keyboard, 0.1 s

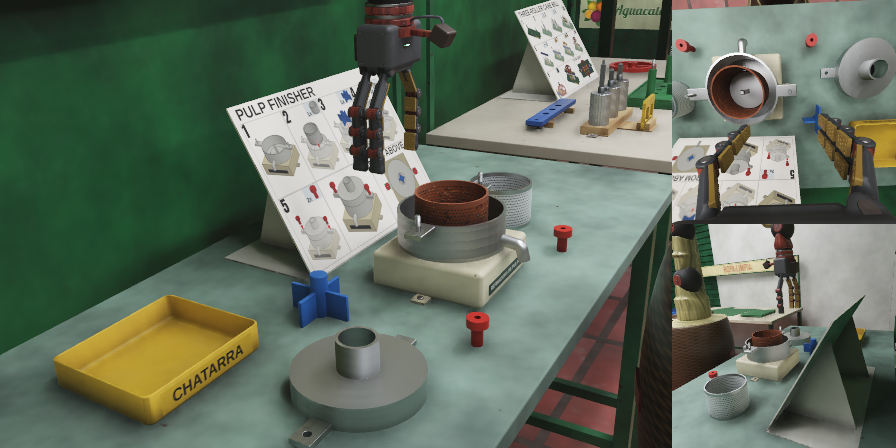R 63 291 993, -1 100 1, -55 0 -83, 106. Base. Camera 510, -2 37 93, 100 5 0

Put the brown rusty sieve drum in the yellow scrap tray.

> d21 f9 w11 z22
